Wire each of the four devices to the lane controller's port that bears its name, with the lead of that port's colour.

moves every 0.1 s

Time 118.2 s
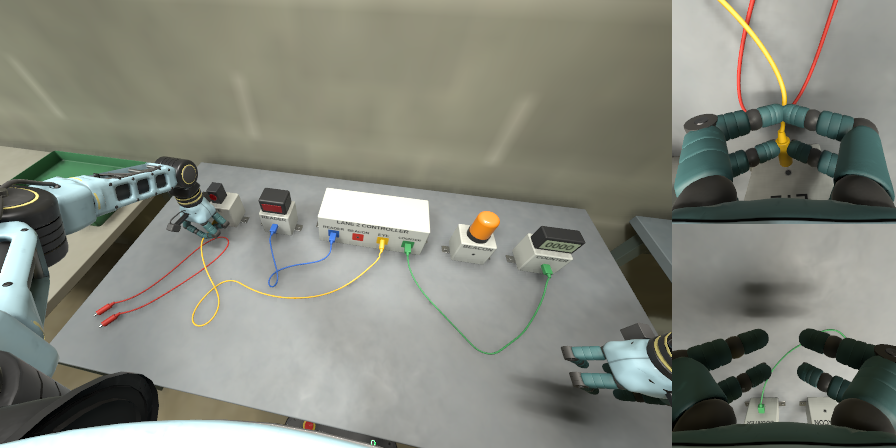C551 R610627267500600500402500520024t519480609i519520609m481520609r481480609e626547196 L411654364499600495405501531000t519504610i519494610m481489608r481510608e403566297 E512550

L503503511
L502501508
L501499507
L501498508m500522476
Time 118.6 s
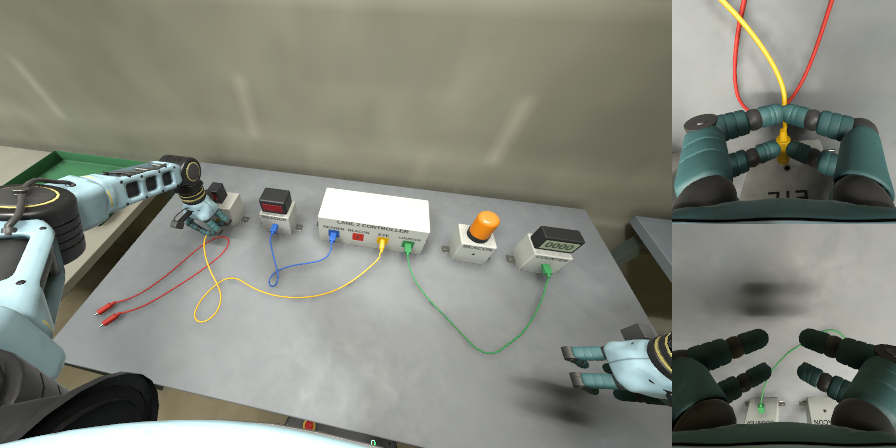C551 R610627267500600500402500520024t519480609i519520609m481520609r481480609e626547197 L412655366499600495405501531000t519504610i519494610m481490607r481509607e406567300 E512550

L502498510
L503499511
L503499512501499500500
L503500514
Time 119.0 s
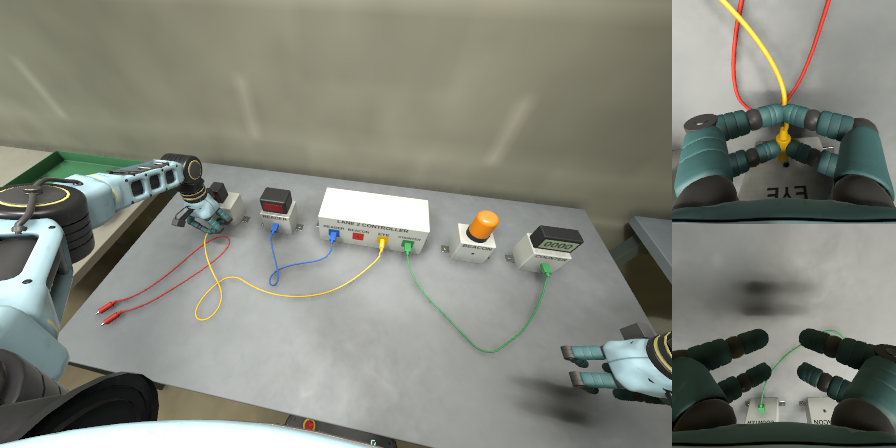C551 R610627268500600500402500520024t519480609i519520609m481520609r481480609e626548198 L412654369499600495405501531000t519504610i519494610m481489608r481509607e408568303 E512550

L503500515
hold
hold
hold
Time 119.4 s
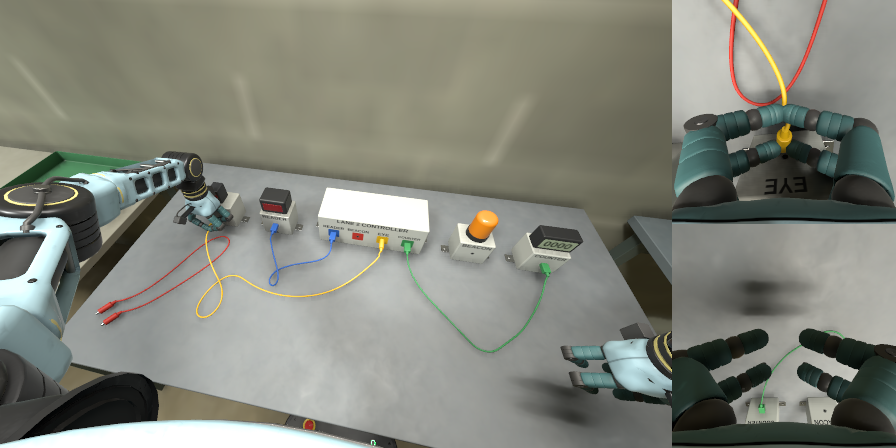C551 R610627267500600500402500520024t519480609i519520609m481520609r481480609e626547198 L412654371499600496405500531000t519504610i519494610m481490607r481510608e410569303 E512550

hold
L502501503t500481480i500526468m500517483r500482481
Lm500515486r500483483
hold
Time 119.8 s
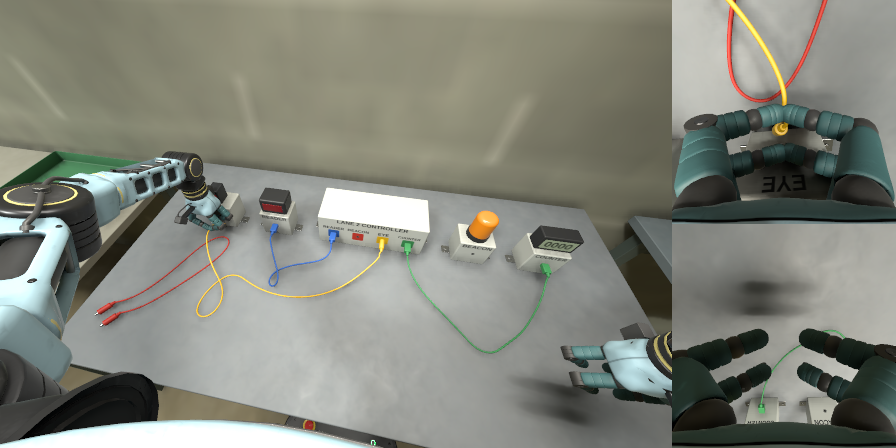C551 R610627267500600500402500520024t519480609i519520609m481520609r481480609e626547197 L412654371499600498404500529000t519504610i519494610m481496603r481505604e410569303 E512550

hold
hold
hold
Lm500516485
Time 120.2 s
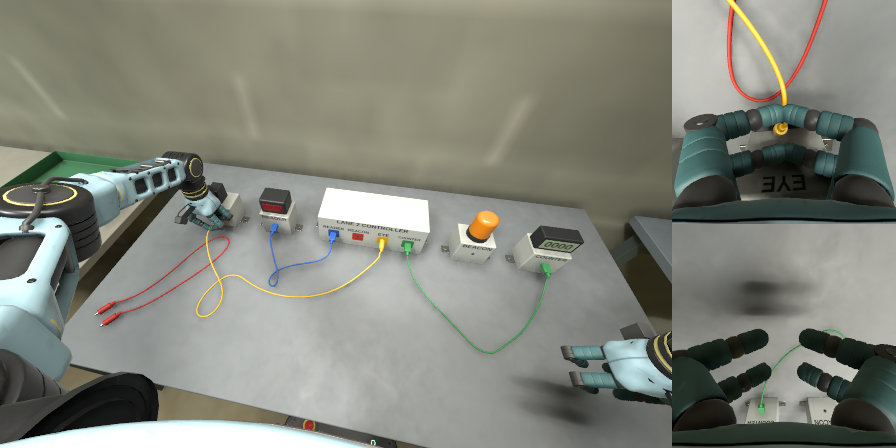C551 R610627267500600500402500520024t519480609i519520609m481520609r481480609e626547197 L412654371499600498404500529000t519504610i519494610m481496603r481505605e410569303 E512550

hold
hold
hold
hold
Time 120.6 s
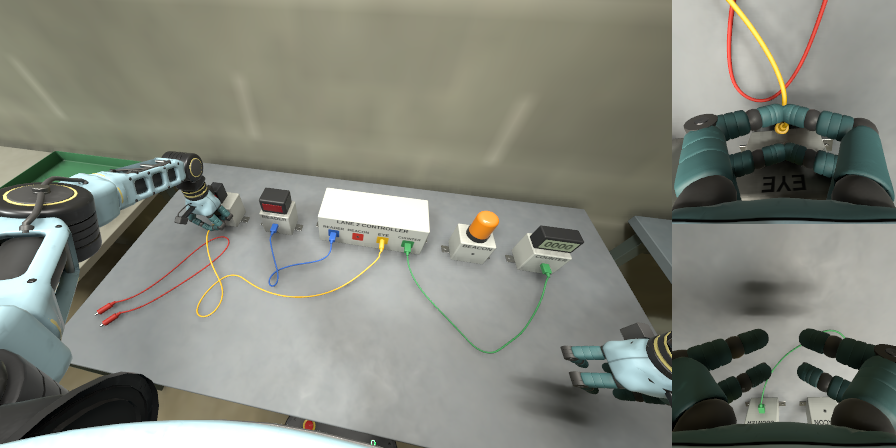C551 R610627267500600500402500520024t519480609i519520609m481520609r481480609e626547197 L412654371499600498404500529000t519504610i519494610m481496603r481505605e410569303 E512550

hold
hold
hold
hold
